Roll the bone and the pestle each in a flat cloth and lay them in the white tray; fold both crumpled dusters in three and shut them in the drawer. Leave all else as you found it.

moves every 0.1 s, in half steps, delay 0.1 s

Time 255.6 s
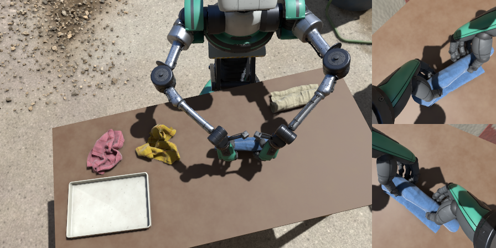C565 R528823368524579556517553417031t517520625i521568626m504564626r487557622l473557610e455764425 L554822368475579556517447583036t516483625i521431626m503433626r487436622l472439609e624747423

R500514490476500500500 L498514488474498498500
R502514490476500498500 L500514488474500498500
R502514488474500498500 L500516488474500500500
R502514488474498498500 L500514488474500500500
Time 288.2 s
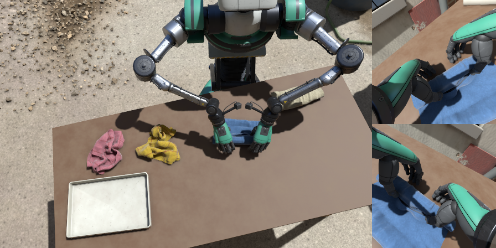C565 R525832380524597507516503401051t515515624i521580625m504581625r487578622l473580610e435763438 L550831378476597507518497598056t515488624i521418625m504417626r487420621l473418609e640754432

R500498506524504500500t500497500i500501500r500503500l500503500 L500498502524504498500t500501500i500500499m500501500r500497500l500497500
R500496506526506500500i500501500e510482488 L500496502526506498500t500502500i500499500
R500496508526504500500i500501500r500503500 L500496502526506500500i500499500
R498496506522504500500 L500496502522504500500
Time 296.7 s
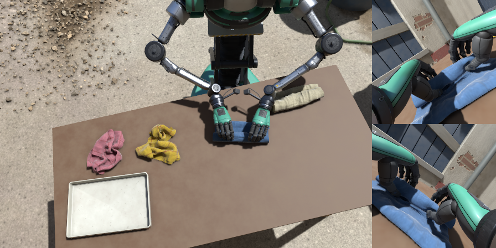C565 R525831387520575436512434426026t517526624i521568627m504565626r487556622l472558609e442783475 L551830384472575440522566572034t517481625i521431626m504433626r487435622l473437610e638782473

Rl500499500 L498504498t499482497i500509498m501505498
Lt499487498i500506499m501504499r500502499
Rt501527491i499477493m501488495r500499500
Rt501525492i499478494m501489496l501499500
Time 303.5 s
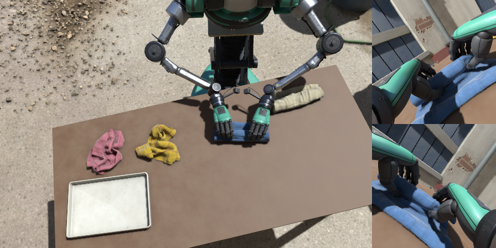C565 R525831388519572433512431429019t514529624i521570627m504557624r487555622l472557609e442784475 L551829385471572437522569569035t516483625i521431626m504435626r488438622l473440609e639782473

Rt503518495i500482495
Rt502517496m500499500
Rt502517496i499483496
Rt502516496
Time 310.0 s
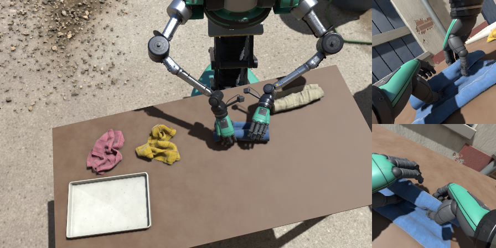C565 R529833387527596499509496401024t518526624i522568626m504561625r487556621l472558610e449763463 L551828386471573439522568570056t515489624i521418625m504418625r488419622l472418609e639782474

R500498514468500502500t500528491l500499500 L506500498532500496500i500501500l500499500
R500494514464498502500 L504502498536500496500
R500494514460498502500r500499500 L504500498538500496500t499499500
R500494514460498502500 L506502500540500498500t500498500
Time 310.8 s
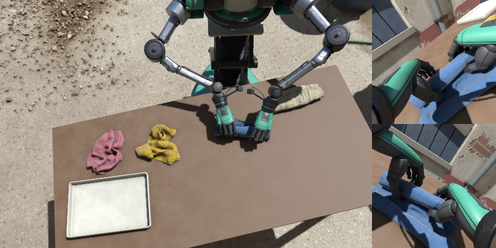C565 R529831391523584452510448415012t516533623i522566626m504554623r487555621l472557610e443776471 L553830387475595480524526593056t516489625i521419625m504418625r488418621l473416609e637762466

R500494510464498502500r500499500e500526512 L504502502532498498500t499497500
R502496510468498502500t501520493i498482495 L504502500528500498500
R502496510476500502500 L504502500524500498500
R502498508484500500500t502519494 L502504502518500498500t499497499e482480490
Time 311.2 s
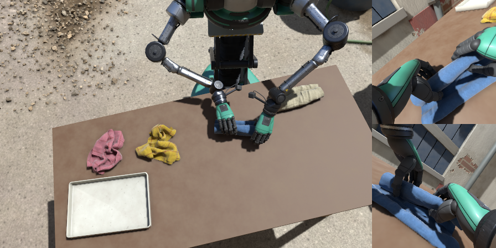C565 R529830392522571434512430429011t515533623i522566626m504553623r487554621l472556610e443782474 L554831388476597500524506597054t515488625i521419625m504418625r488418621l473416609e633754462

Rt502518494i499483495l500499500 L502502502512500498500
R500498500t502517494 L500500500504500500500
Rt502516495i499484496 L500498500t499499500
hold
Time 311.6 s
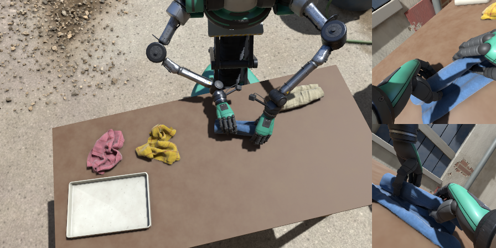C565 R529830392522568430512427433011t515533623i521566626m504553623r487554621l472555610e443784475 L554832388477597507524499597053t515487624i521419625m504418625r488418621l473416609e630751460

hold
Rt502515496m500500501r500499500 Lt500499500
R498498502i500485496
hold
Rt501514496l500499500
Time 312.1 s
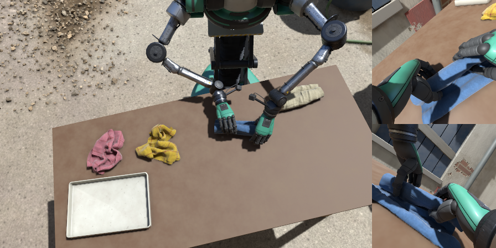C565 R529830392522568430512427433012t515531624i521565626m504553624r487553621l472555610e443784475 L554832388476597507524499597053t515487624i521419625m504418625r488418621l473416609e630751460

Rt501513496i499487497 Lt500500501
Rt501512497
Rm500501500
Rt501512497i499488497
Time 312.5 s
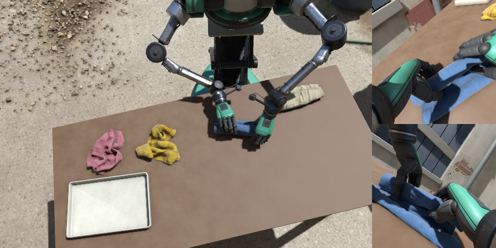C565 R529830392522568430512427433013t515531624i521565626m504553624r487553621l472554610e443784475 L554832389476597507524499597054t515487625i521419625m504418625r488418621l473416609e630751460

Rt501511497r500499500 Lt500498499i500502500m500502500r500502500l500502500
Lt500493499i500508500m500508500r500508500l500507500
Lt500488499i500512500m500512500r500512500l500511500
L500500500t500488500i500512500m500512500r500512500l500511500
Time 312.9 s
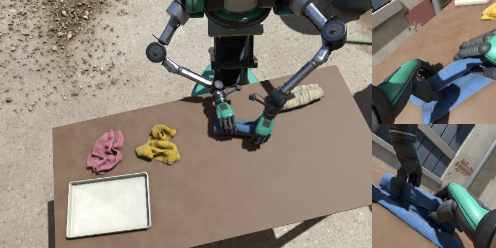C565 R529830392522568430512427433014t515530624i521564626m504554624r487552621l472554610e443784475 L554832389476597507524499597050t515487624i521422625m504421625r488421621l473419609e630751460

Rt500512497 Lt501489500i500512500m500512500r500512500l500511500
Lt501489500i500511500m500511500r500510500l500511500
Lt501500500i500507500m500505500r500505500l500505500
Lt500495499i500504499m500502499r500507499l500506500
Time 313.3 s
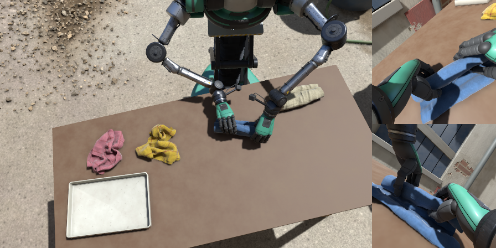C565 R529830392522568430512427433014t515530624i521564626m504554624r487552621l472554610e443784475 L554832388476597507524499597032t515482625i521434626m504435626r487434622l472433610e630751460

Lt501482496i500508497m500504498r500508499l500508500
R500498502500500502500t501508498i500492498 Lt502472494i499513496m501507498
Rt501505499i500493499m500501501 Lt503464490i499516495m501508497l501504499
R500498502t501506499 Li499515495r501505498l501506499
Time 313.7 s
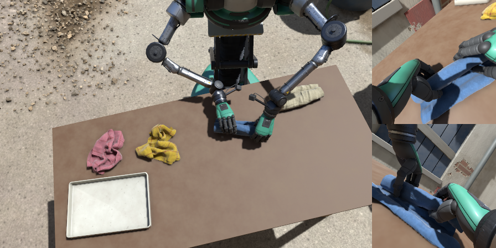C565 R529830392522568430512427433013t514530624i521563626m504554624r487552621l472554610e443784475 L554832389477597507525499597031t515484625i521438625m504438625r487439622l471438610e630751460

Rt501507498i500492498 Lr501505498l501505499
Rt502508498i500491498 L500498500l501505499
Rm500499500l500499500
hold
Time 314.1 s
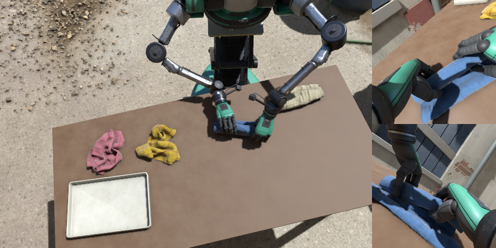C565 R529830392522568430512427433014t514530624i521563626m504555625r487552621l472554610e443784475 L554832389477597507525499597029t516483625i521439626m504439625r487440622l471437610e630752460

hold
Rt501507499i499492498
Rt501506499m500501500
Rr500499500
Rt501505499i500493498
hold
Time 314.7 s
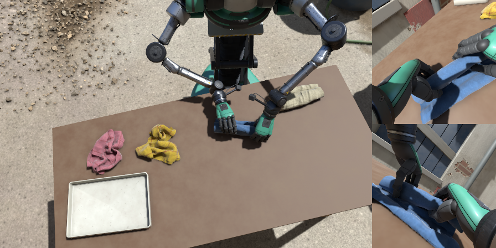C565 R529830392522568430512427433014t514530625i521563627m504554625r487552621l472553610e443784475 L554832389477597507525499597029t516483625i521439625m504439625r487440622l471437610e630752460

Rt501504499
Rt501505499
hold
Rt501506499
R500498504t501504499i500495499m500501500r500502501l500502500
R500496508502500500500t501497500i500503500m500510501r500512502l499510501
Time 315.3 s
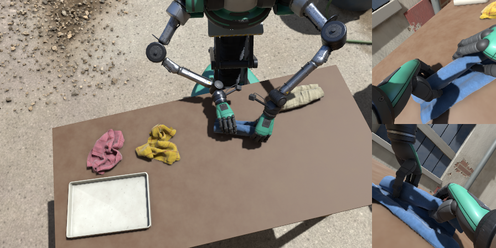C565 R529830392522568430512427433014t514529625i521563626m504555625r487551621l472553610e443784475 L554832389477597507525499597029t516483625i521439625m504439625r487440622l471437610e630752460

R500494510506500500500t501488500i500513500m500518501r500522501l499521501
R502492508510500500500t501485500i500515499m500522500r500525500l499522500
R502492504516500498500t501487500i500514499r501515499l501518499
R500494498522500498500t500493500m500509500r500509499l501510499
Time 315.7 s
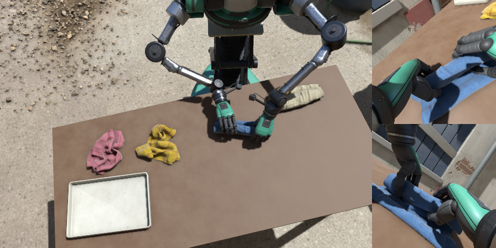C565 R529829393522571433512430430038t515519625i521574626m504572626r487572623l471572611e442783475 L554832389477597507525499597024t517478624i521438625m504440625r488441622l472439610e630752460

R498498496528500498500t500498500i500503500m500503500r500504499l501505499 Lt501471492
R498500494532500498500i500499500l501502499e496466484
R498500492536500498500
R498500492538500498500 Ll501503499
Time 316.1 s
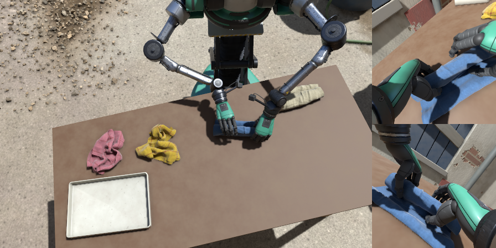C565 R529829393523581447511443418053t515513625i521581626m504580625r487580622l472582609e441779473 L554832389477597507524499597023t517476624i521437626m504439625r488442621l472440610e630752460

R500502494540500498500
R500504496540500498500 Li500518495m500506498r500501500
R500504496538500498500 Ll500501500
R500504498536500498500e514462480 Lt501474492i499518494
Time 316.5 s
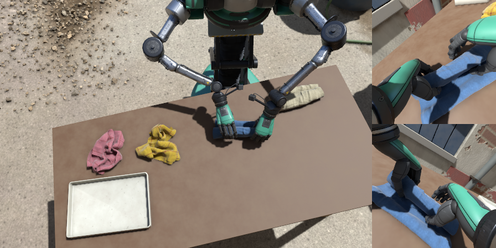C565 R529830392525592470510467406052t515513625i521580626m504580625r487581622l473583609e442771469 L554832389477597507524499597021t517474624i521436626m504441624r488445621l473441609e630752460

R500504498534500498500 Lt501474492i498519494m500506498r500501500
R500502498530500498500 Lt501480495i499516496m500504499
R500504498526500500500 Lt501488498i500512497m500502500r500499500
R498504498520500500500
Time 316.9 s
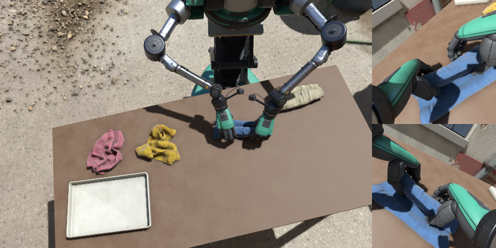C565 R529832392527596492509490401052t515513625i521580626m504580625r487581622l473583609e445765466 L554832389477597507524499597020t515473624i521435626m504442625r488446621l472441609e630752460

R498502500514500500500 Lt501486497i499513497m500502499
R500500502508500498500 Lt501486497
hold
R500498500 Lr500499500
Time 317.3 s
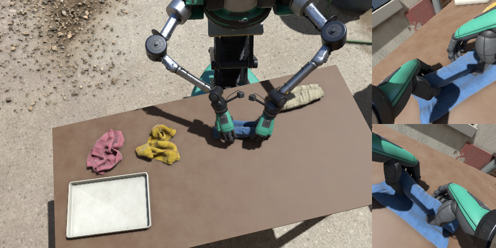C565 R529832393527596503509500400052t515513625i521580626m504580625r487581622l473583609e447763464 L554832388476597507524499597021t515475624i522436627m504442625r488444621l472441609e630752460

hold
hold
L500496502t501492498i499506498m500497500r499495501l500496501
L500496504t500502500i499494499m500487501r499486502l499489501
L500494504t500510500i499490499m500479501r500483501l500481500
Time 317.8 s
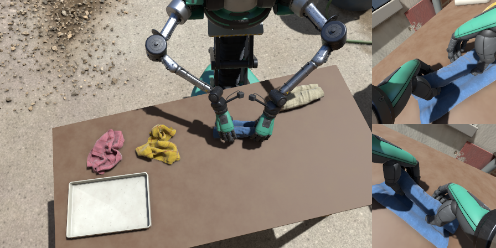C565 R529832392528596503509500400052t515513625i521580626m504580625r487581622l473583609e447763464 L554832389476597507524499597021t515475624i522436627m504442625r488442621l472440610e630752460

Lt500512500i500485499m500483500r500482500l500486500
L500496502t500510500i500488499m500489500r500488499l501488499
Lt500505500i500493500l500493499
L502500504t500501500i500499500
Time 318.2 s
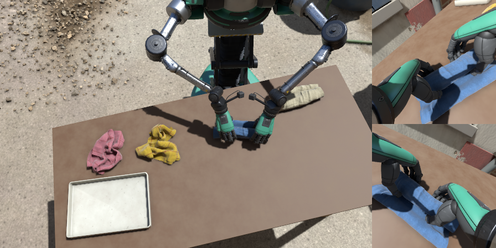C565 R529832393528596503509500400052t515513625i521580626m504580625r487581622l473583609e447763464 L554832389476597506524499597050t515486624i521420626m504421625r487421622l472422610e631751461

hold
L500498502i500502500
hold
hold
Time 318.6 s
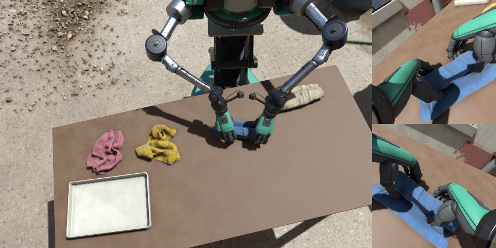C565 R529832393528596503509500400052t515513625i521580626m504580625r487581622l473583609e447763464 L554832389476597507524499597053t515487624i521419626m504419626r487419621l472417609e631751461

L500498502
hold
hold
hold
R500498498508504500500t500506500i500495500m500495500r500495500l500494500 L500500494508504498500t500495500i500505500m500506500r500505500l500505500
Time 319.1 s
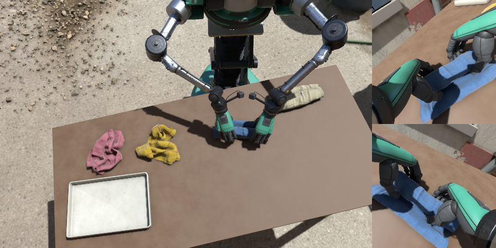C565 R529832393528596503509500400052t515513625i521580626m504580625r487581622l473583609e447763464 L554831390476597507524499597052t515487624i521420626m504419626r487419621l472417609e631751461

R500498498514508500500 L500500488514508498500
R500498498512508500500i500495500m500495500r500495500l500494500 L498498488512508500500t500495500i500505500m500506500r500505500l500505500
Rt500505500i500494500m500495500r500495500l500494500 Lt500496500i500506500m500506500r500505500l500505500
Rt500505500i500494500m500495500r500495500l500494500 Lt500496500i500506500m500506500r500505500l500506500
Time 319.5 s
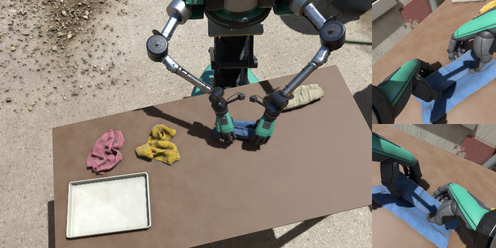C565 R529832392528596508505507400042t515518625i521575626m504575625r487576622l472577609e448763463 L554831388477596514528493596043t515483624i521424626m504425626r487424621l472422609e628751459

Ri500494500m500495500r500495500l500495500 Lt500496500i500506500m500506500r500505500l500505500
Rt500505500i500494500m500495500r500495500l500495500 Lt500495500i500507500m500506500r500505500l500505500
Rt500506499i500494499m500495500r500495500l500495500 Li500508499m500507499r500505500l500505500
Rt500507499i500492499m500495500r500495500l500495500 Lt500498500i500509499m500508499r500505500l500505500
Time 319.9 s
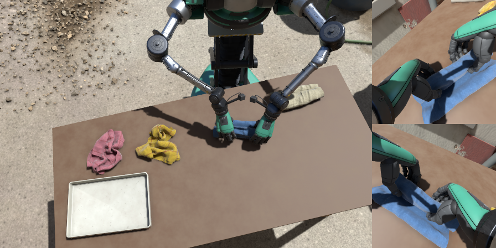C565 R529832392528596508505507400033t515521625i521570626m504569625r487570622l472570609e448763463 L554831388477596514528492596037t515482625i521429626m504430626r487430621l472429609e628751459

Rt501503499i500497499m500495500r500495500l500495500 Li500504499m500508499r500505500l500505500
Rm500495500r500495500l500495500 Lt500491499i500505499m501503499r500506500l500505500
Rm500495500r500495500l500495500 Lt500482497i500509498m501504498l500504500
Rm500495500r500495500l500495500 Lt501474495i500512497m501506497
